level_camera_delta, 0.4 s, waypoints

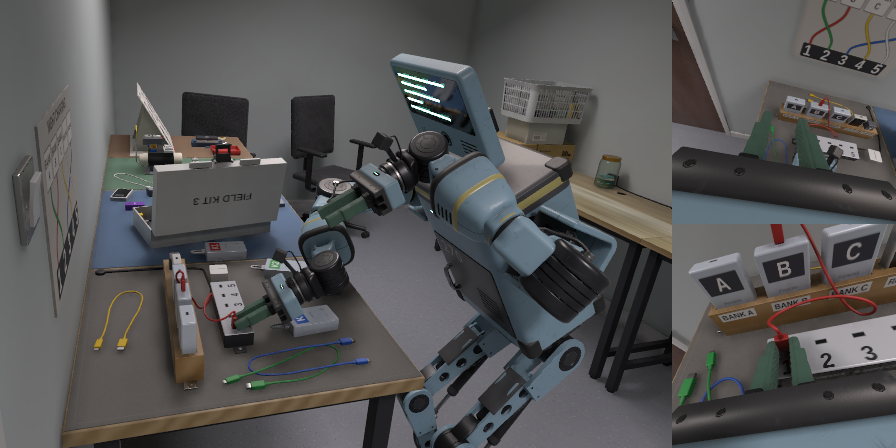R -141 584 938, -83 46 -31, -35 -1 94, 15. L 18 312 861, -81 50 -30, -35 0 94, 30. Base. Camera 630, 3 35 93, 100 -9 0

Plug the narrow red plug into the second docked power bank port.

R498500499500500500515 L500501499500500500500 B500500500
